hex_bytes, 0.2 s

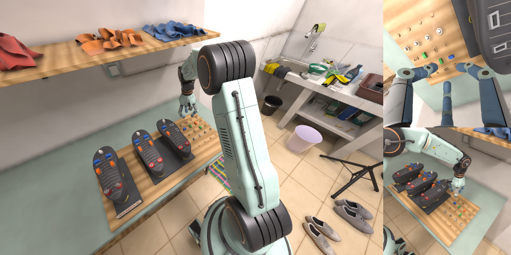R -26 532 585, -1 100 -1, -95 -1 31, 43, tips 0 -29 146, 25 14 146, -26 15 147. Base. Camera 714, 0 75 67, 100 0 0

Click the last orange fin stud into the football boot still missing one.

5FF75E9487FD80863CB2A800800800800800800800800800800800800
